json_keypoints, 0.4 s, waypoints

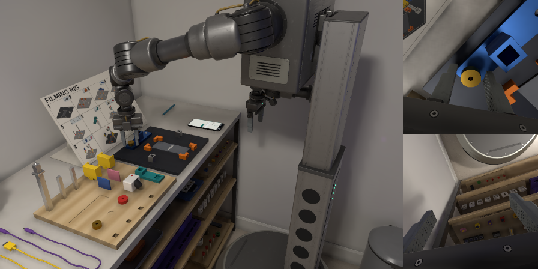R 226 -222 26, 0 0 -100, 0 100 0, 110. L 600 203 40, 0 0 -100, -80 -60 0, 40. Base. Camera -258 1043 703, 46 -75 -48, -86 -51 -2
{"right": {"points": [226.0, -221.7, 146.2, 226.0, -286.7, 26.1, 226.0, -156.7, 26.2]}, "left": {"points": [600.3, 203.0, 160.0, 575.7, 185.2, 40.1, 623.9, 221.2, 39.9]}, "base": [0.0, 0.0, 0.000]}

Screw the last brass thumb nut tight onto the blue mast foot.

{"left": {"points": [597.6, 207.8, 202.6, 573.5, 189.3, 82.7, 620.7, 226.7, 82.6]}, "base": [0.1, 0.0, 0.000]}
